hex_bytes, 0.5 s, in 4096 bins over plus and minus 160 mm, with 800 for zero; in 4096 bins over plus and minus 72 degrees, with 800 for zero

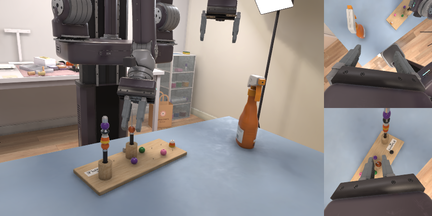R -62 230 575, -7 78 -62, -100 -2 9, 24. L 187 6 846, -8 92 -39, -98 0 21, 94. Base. Camera 330, 2 30 95, 100 -6 0

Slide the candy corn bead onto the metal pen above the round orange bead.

7997F6740800800800BB0800800800800800800000800800800
